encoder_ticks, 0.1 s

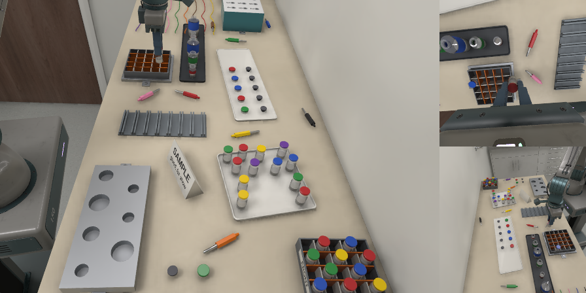R joints -37 26 6 96 -3 58 54, 446 345 117, 0 0 -100, -18 -98 0, 20. Torso joints 477. Camera 404 -495 587, 20 66 -72, 97 -22 7
1622,2345,2112,3138,2020,2711,2662,20,477

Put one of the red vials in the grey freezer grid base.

1536,2391,2105,3058,2021,2741,2737,16,476
